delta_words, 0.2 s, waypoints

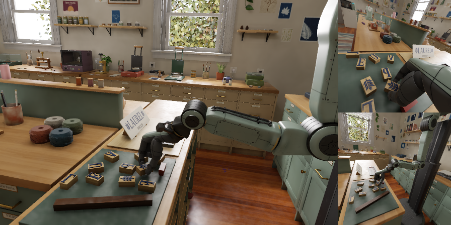R -63 406 644, -27 95 -18, -56 0 83, 11, tips 19 35 148, 20 79 150, 8 53 78, -14 50 70. Base. Camera 1305, 1 31 95, 100 -4 0

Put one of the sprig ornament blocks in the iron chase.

R down 7 tipaway 0 close 11t501514496i502486496m500501499r500501499 B500500500
